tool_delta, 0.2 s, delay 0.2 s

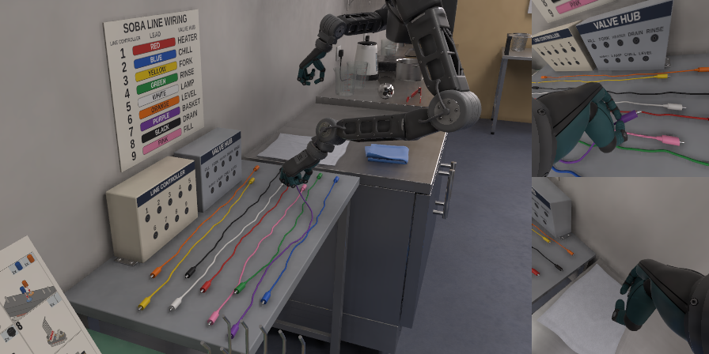R 177 408 1867, 20 98 -5, -95 21 22, 4, tips 17 33 106, 18 61 108, 6 43 74, -10 40 66. L 90 624 1420, 3 96 29, 97 -10 21, 0, tips 17 -37 107, 19 -54 108, 6 -45 63, -10 -43 56. Base. Camera 672, 0 39 92, 100 0 0

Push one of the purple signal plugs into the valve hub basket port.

R500500500500500500501t500500500i499500500m500500500r500500500 L484430487507500454500t501491496i502508496r500500500 B500500500
